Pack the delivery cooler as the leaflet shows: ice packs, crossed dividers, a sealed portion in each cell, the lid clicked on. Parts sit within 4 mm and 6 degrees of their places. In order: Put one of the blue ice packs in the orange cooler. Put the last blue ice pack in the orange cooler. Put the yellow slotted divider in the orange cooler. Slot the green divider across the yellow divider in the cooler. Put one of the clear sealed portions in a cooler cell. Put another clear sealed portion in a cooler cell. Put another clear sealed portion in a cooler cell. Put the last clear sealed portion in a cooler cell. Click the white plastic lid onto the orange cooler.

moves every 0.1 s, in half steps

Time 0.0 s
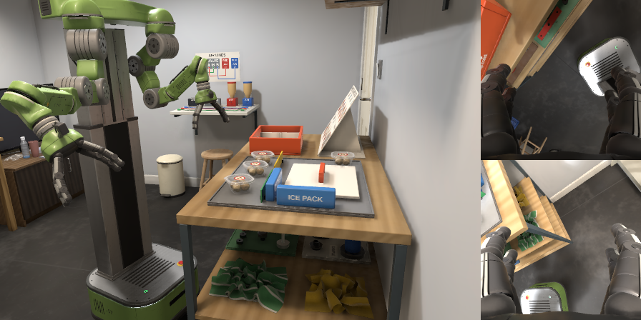C516 R409574449561577484440532426126t518426647i518574647m482574647r482426647e365527536 L465574637516598491409511460126t518574647i518426647m482426647r482574647e397548677

R499498503 L499500503
Lt500502499i500498499m500498499r500502499
Lt500510495i500490495m500490495r500510495
Lt500519488i500480489m500480489r500520489
Lt500523483i500475484m500475484r500525484
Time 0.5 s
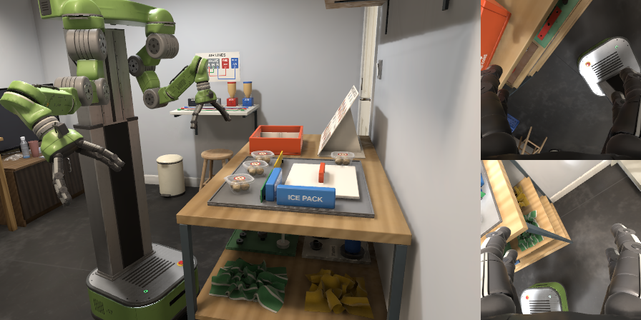C516 R409574449561577484440532426126t518426647i518574647m482574647r482426647e365527536 L465574637516598491409511460126t518583642i518417642m482417642r482583642e397548677

Lt500518485i500480486m500480486r500520486
hold
hold
hold
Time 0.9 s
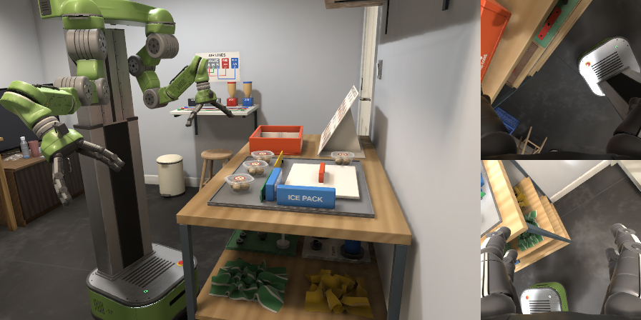C516 R409574449561577484440532426126t518426647i518574647m482574647r482426647e365527536 L465574637516598491409511460126t518601627i518398629m482398629r482602629e397548677

R498496507 Lt500500501i500500499m500500499r500500499
R493490522499498509500 Lt500495504i500506503m500506503r500494503
R486484543501492519500e504500528
R478480568500486534500e510508539 Li500506503m500506503r500494503
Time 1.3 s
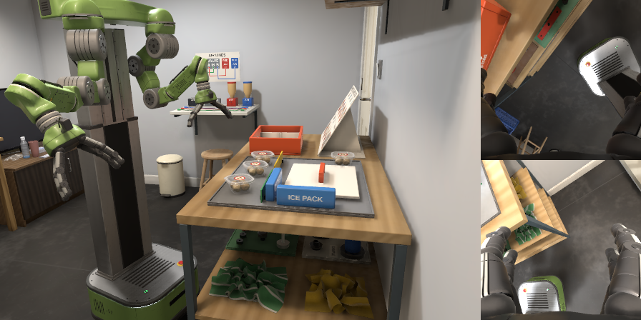C516 R408572453556581485440528425126t518426647i518574647m482574647r482426647e366526539 L465574637516598491409511460126t518598630i518404633m482404633r482596633e397548677

R472482587500480547500 Lt500495504i500503502m500503502r500497502
R468492593499474556500 Lt500495503i500505503m500505503r500495503
R467504591500472553500 Lt500498502i500501501m500501501r500499501
R474512574500478540500 Lt500499501i500504502m500504502r500496502
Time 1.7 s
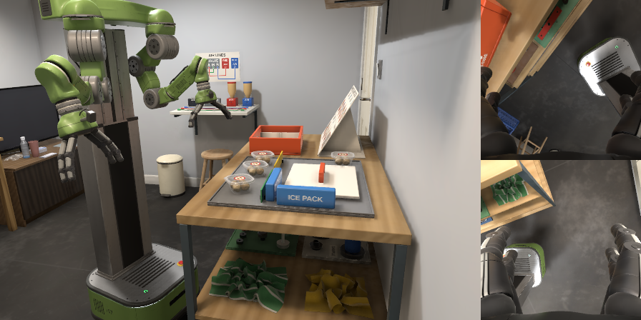C516 R400572473524597490448504414126t518426647i518574647m482574647r482426647e368527551 L465574637516598491409511460126t518593634i518408635m482408635r482592635e397548677

R480514554500486528500 Li500499499m500499499r500501499
R488510530501492515500
hold
hold
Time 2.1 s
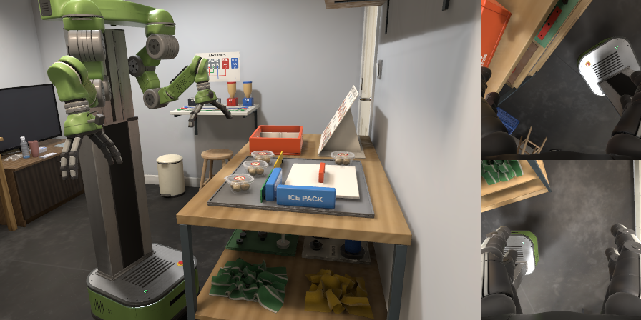C516 R398573478516598491452499412126t518426647i518574647m482574647r482426647e369531556 L465574637516598491409511460126t518593634i518408635m482408635r482592635e397548677

hold
Re505540483
hold
R500498504 L500498504
hold
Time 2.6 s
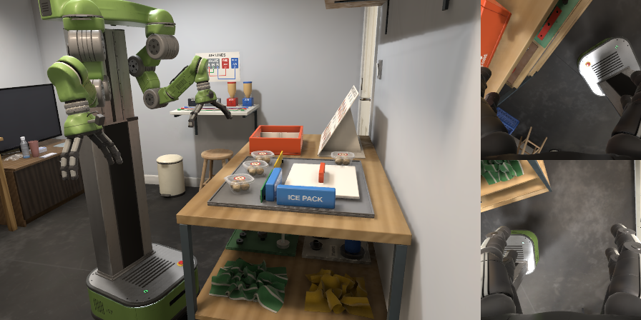C516 R398573478516598491452500412126t518426647i518574647m482574647r482426647e369530555 L465574637516598491409511460126t518593634i518408634m482408634r482592634e397548677

hold
R499498503 L499500503
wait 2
B504496500
B511490500
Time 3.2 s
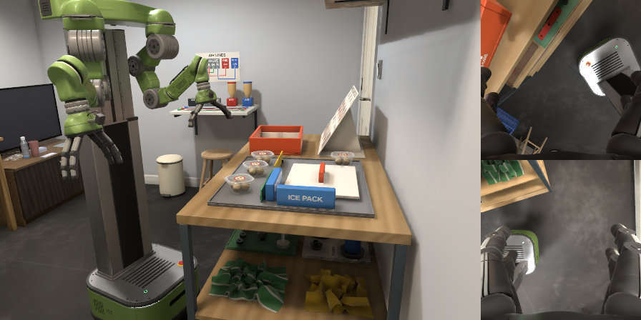C516 R398573477516598491452500412126t518426647i518574647m482574647r482426647e369530555 L465574637516598491409511460126t518593634i518408634m482408634r482592634e397548676

R499500498 B520482500
B527474501
B534468501
B540462501
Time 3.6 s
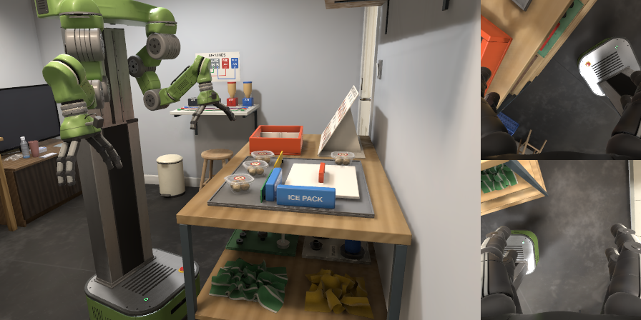C516 R402573464516598491453500412126t518426647i518574647m482574647r482426647e373531541 L469574624516598491409511459126t518593634i518408634m482408634r482592634e401548663

B545458500
B549454501
B550453501
B551452501
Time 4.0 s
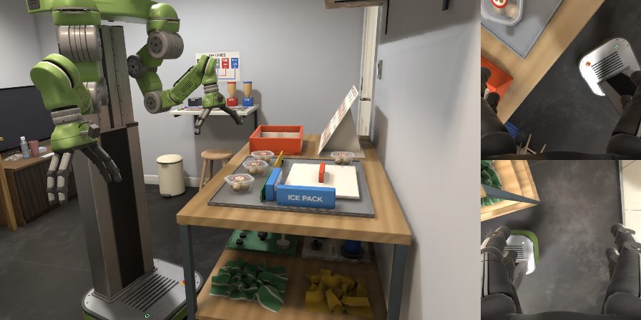C516 R412573434516598491453500412126t518426647i518574647m482574647r482426647e381530515 L478574594516598491409511459126t518593634i518408634m482408634r482592634e408548637

B550453500
B548456500
B545458501
B540463501
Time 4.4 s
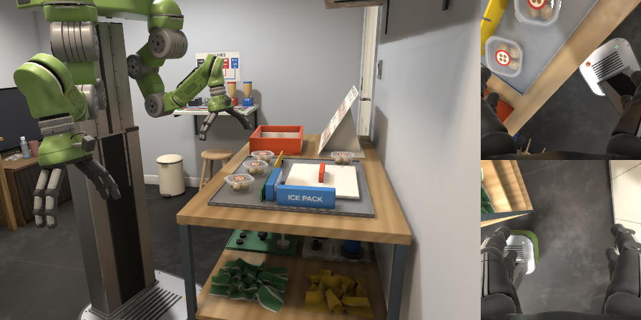C516 R420574408516598492453500412126t518426647i518574647m482574647r482426647e390530489 L486574568516598492409511459126t518593634i518408634m482408634r482592634e416548610

B533468501
B527475500
B520481500
B511489500
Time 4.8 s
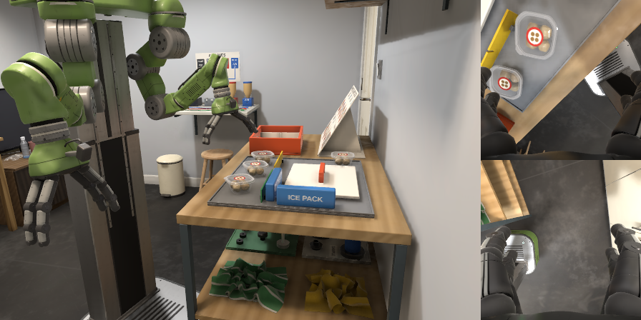C516 R424574394516598492453500412126t518426647i518574647m482574647r482426647e394530473 L490574554516598492409511459126t518593634i518408634m482408634r482592634e421548594

hold
hold
hold
hold
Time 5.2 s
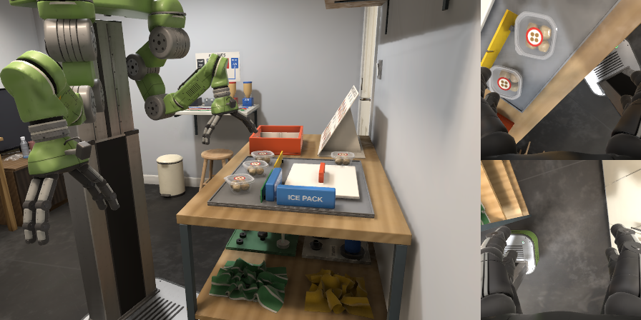C516 R424573395516598491453500412126t518426647i518574647m482574647r482426647e394530472 L490574555516598491409511459126t518593634i518408634m482408634r482592634e421548593

hold
hold
hold
hold
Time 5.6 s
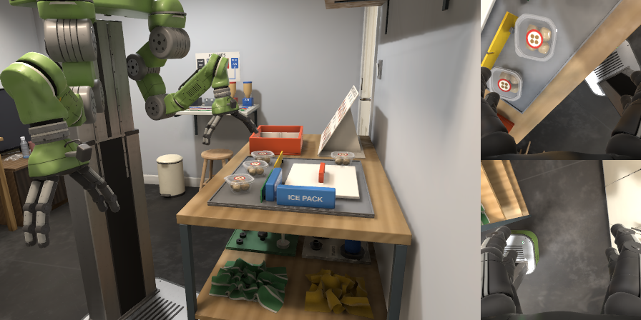C516 R424574394516598492453500412126t518426647i518574647m482574647r482426647e395530472 L490574554516598491409511459126t518593634i518408634m482408634r482592634e421548593

hold
L519500493500512500500
L543500478501524502500
L568498464501542504500
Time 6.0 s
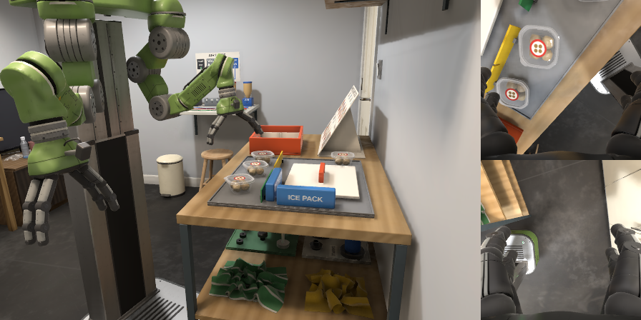C516 R424573394516598491453500412126t518426647i518574647m482574647r482426647e395530472 L496574551513599490405510470126t518593634i518408634m482408634r482592634e426548590

Re500502500 L584498456503556503500e589486452
Re500504500 L589498452503566501500e595482452
L587498453503570501500
L582498457504572500500
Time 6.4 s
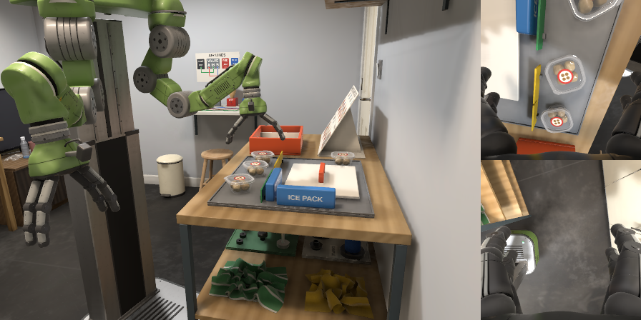C516 R424573394515598491453500412126t518426647i518574647m482574647r482426647e395531472 L514574541505599489402507518126t518593634i518408634m482408634r482592634e446545580

L578496458504574500500
L575496455504574499500
L570496453504572499500
L550498445503572497500
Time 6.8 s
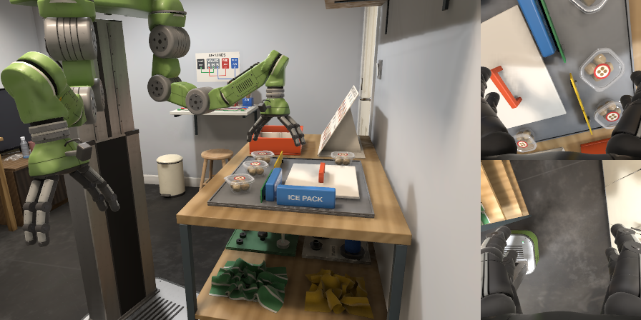C516 R424573394516598491453500412126t518426647i518574647m482574647r482426647e395531472 L529574531498600492424504565126t518593634i518408634m482408634r482592634e465541570

L524498442503574497500
L475500454505574496500
L433502469504572494500
L418512468502572495500
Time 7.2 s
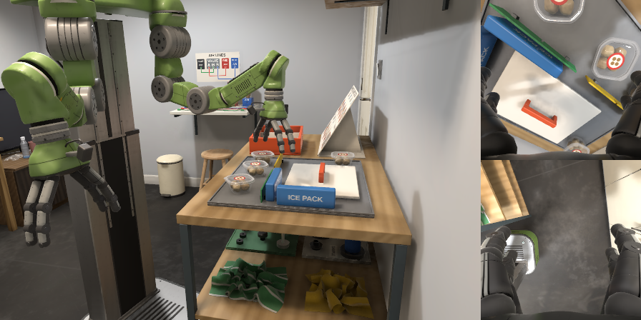C516 R424573394515598492453500412126t518426647i518574647m482574647r482426647e395531472 L522574522498600496468503595126t518593634i518408634m482408634r482592634e466540565

L429524458503572497500
L466536438503568497500
L506540423503562497500
L526532431501546497500
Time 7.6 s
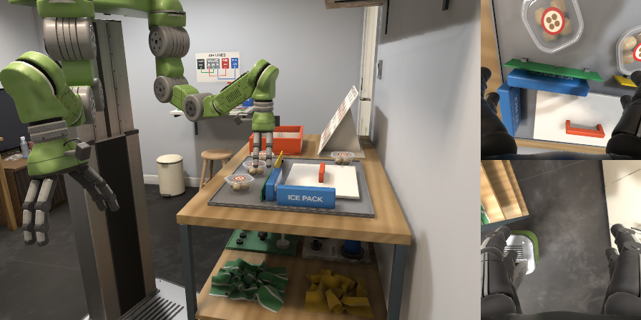C516 R424573394516598491453500412126t518426647i518574647m482574647r482426647e395531471 L516581510499600500510500599126t518593634i518408634m482408634r482592634e464545559

L526522450501530497500
L515510477499516498500
hold
hold
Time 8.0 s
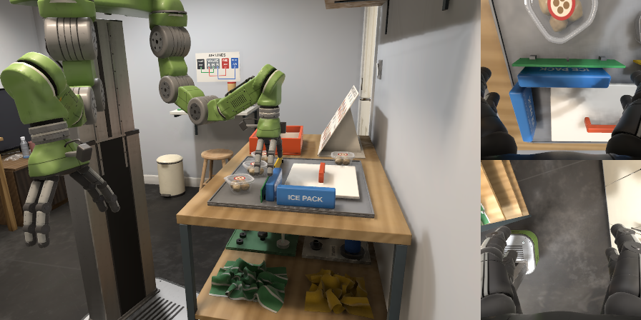C516 R424573394516598492453500412126t518426647i518574647m482574647r482426647e395531472 L520584503500600501525499597126t518593634i518408634m482408634r482592634e468547554

hold
L496512508
L496524512e493514511
L496538512e490516514
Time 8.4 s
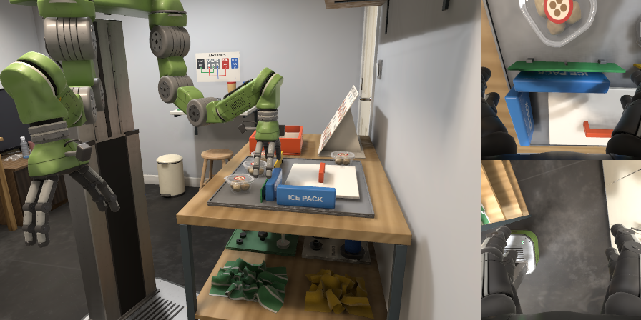C516 R424573394516598492453500412126t518426647i518574647m482574647r482426647e395531472 L520587505500600500525500597126t518593634i518408634m482408634r482592634e467549555

L497542510e490514512
L496540508
L498530505
L499514503
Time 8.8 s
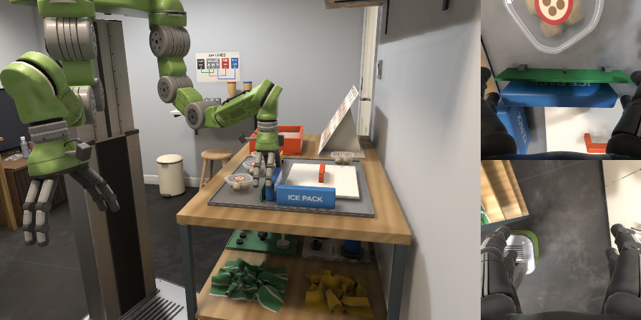C516 R424573394516598492453500412126t518426647i518574647m482574647r482426647e395531472 L519595506500600500525500597126t518593634i518408634m482408634r482592634e465552557

hold
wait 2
Lt500497502i500503502m500503502r500497502
Lt500492506i500509506m500509506r500491506
Lt500489509i500512509m500512509r500488509
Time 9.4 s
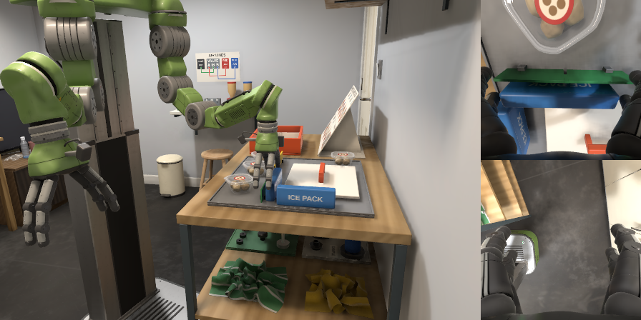C516 R424573394516598492453500412126t518426647i518574647m482574647r482426647e395531472 L519595505500600500525500597126t518590636i518410636m482410636r482590636e465552557

Lt500489508i500511508m500507506r500489508
Lt500489507i500510507m500498498r500502498
Lt500489505i500513505
Lt500491503i500512503
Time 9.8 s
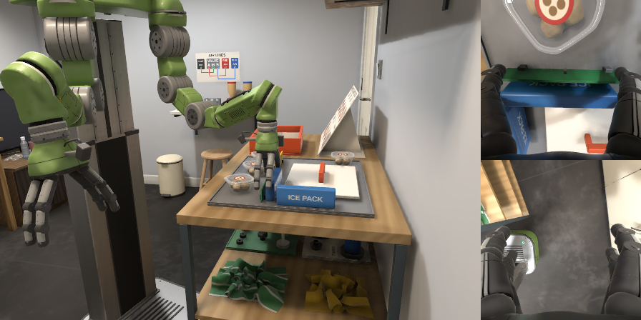C516 R424573394516598492453500412126t518426647i518574647m482574647r482426647e395531472 L519595506500600500525500597126t518576646i518424645m482410637r482588638e465552557

Lt500493501i500505501r500501499
Li500504500r500501499
Lm500499500r500501500
Lr500501499
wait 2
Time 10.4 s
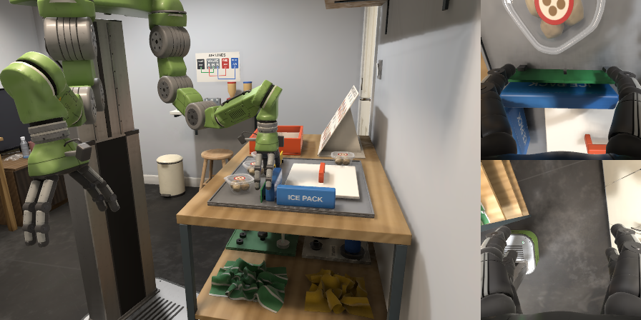C516 R424573394516598492453500412126t518426647i518574647m482574647r482426647e395531472 L519595506500600500525500597120t518569647i518433647m482408635r482590636e465552557

Lt500499500r500501499
Lr500502499
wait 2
Lt500503499m500502501
Lt500504500i500513503m500513507r500489506
Lt500510498i500499500m500504503r500498502
Lt500502500i500498500m500499500r500494505
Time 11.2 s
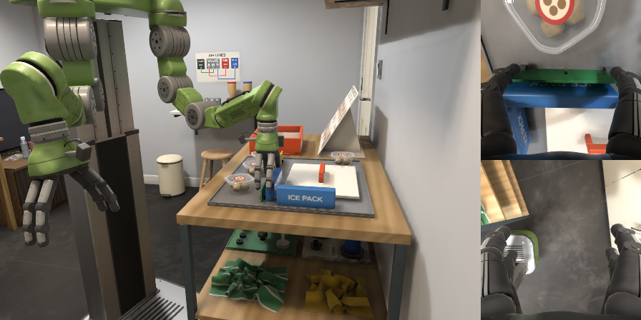C516 R424573394516598492453500412126t518426647i518574647m482574647r482426647e395531472 L519595505500600500525500597121t518574646i518437648m482411637r482589637e465552557

Lt500495501i500497499m500501501r500501500
Lt500490503i500521502m500520508r500483507
Lt500480504i500542500m500538512r500465510
Lt500473504i500552495m500551512r500452511
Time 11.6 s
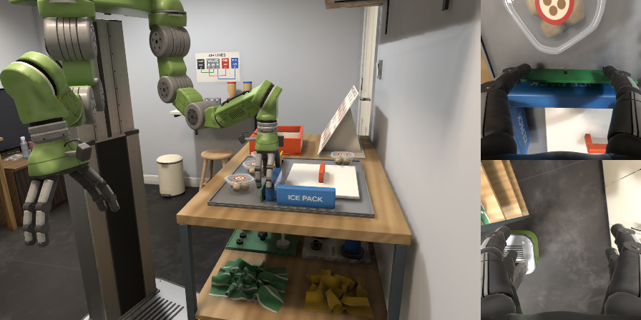C516 R424573394516598492453500412126t518426647i518574647m482574647r482426647e395531472 L519595505500600500525500597095t518564649i518453649m482413638r482586638e465552557

Lt500477503
Li500519496
Lt500499500i500498502m500544511r500459510
Lt500526495i500446503m500522509r500479509
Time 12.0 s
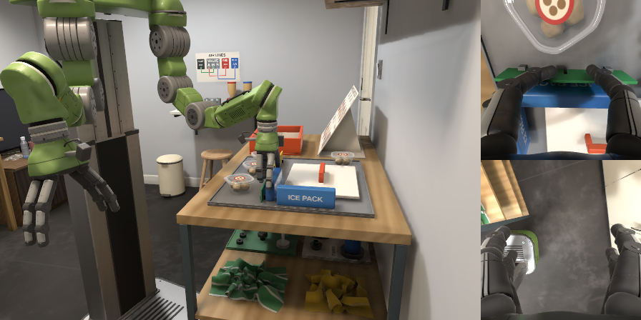C516 R424573394516598492453500412126t518426647i518574647m482574647r482426647e395531472 L519595505500600500525500597042t518543652i518485646m482414638r482585638e465552557

Lt500526495i500445502m500526510r500475510
Lm500530511r500471511
Lm500535512r500467512
Lm500538512r500463512
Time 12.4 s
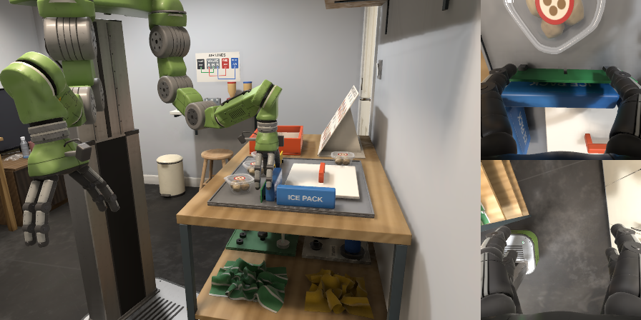C516 R424573394516598492453500412126t518426647i518574647m482574647r482426647e395531472 L519595505500600500525500597118t518567647i518434647m482414638r482586639e465552557

Lm500543512r500459512
Lm500546512r500455512
Lm500550512r500452512
Lm500554512r500448512
Lm500558512r500445511
Lm500560511r500441511
Lm500561510r500440510
Lr500439510
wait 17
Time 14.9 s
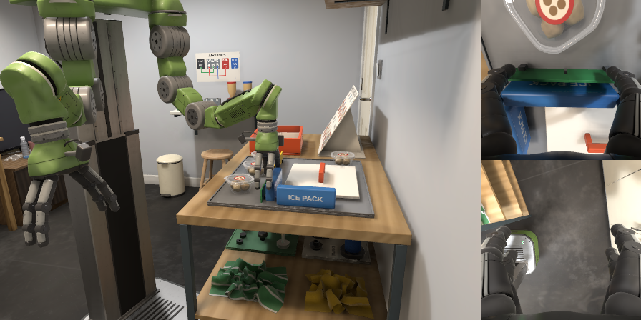C516 R424573394516598492453500412126t518426647i518574647m482574647r482426647e395531472 L519595505500600500525500597119t518568647i518433647m482414639r482585639e465552557

L500478504500498500500
L500448506500496500500
L508416516498488501500m500561510
L517402534500482500500
